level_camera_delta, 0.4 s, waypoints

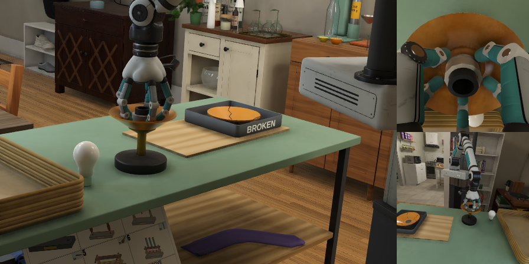R -108 423 1557, 0 100 0, -16 0 -99, 64, tips 0 -40 147, 38 -12 146, 24 32 146, -24 32 147, -38 -12 147. Camera 554, 2 28 96, 100 -7 0

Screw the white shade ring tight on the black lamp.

R500500501500500500488t500507500i495501500m497496500r504495500l507503500
